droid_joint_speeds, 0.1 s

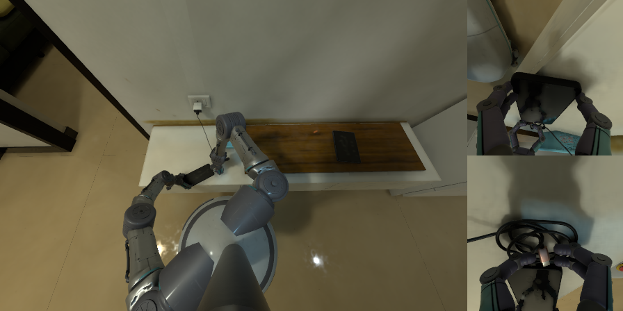R joints 94 21 14 99 -138 -10 -50, 291 -187 3, 10 13 -99, -98 20 -7, 18, tips 0 -15 84, 8 14 84, -8 14 84. L joints 73 -4 47 44 -36 -41 -169, 355 -31 14, -13 -41 -91, 98 -21 -4, 69, tips 0 41 96, 8 -41 97, -8 -37 97. Torso joints 25. Camera 22 -43 831, 29 -30 -91, -72 -69 0

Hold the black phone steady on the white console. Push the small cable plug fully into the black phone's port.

[0.01, -0.06, -0.04, 0.03, -0.16, -0.15, -0.12, 0.77, 0.000, 0.000, 0.000, 0.000, 0.000, 0.000, 0.000, 0.000, 0.000, 0.00, 0.00, 0.00, 0.00, 0.00, 0.00, 0.00, 0.35, 0.000, 0.000, 0.000, 0.000, 0.000, 0.000, 0.000, 0.000, 0.000, 0.000]
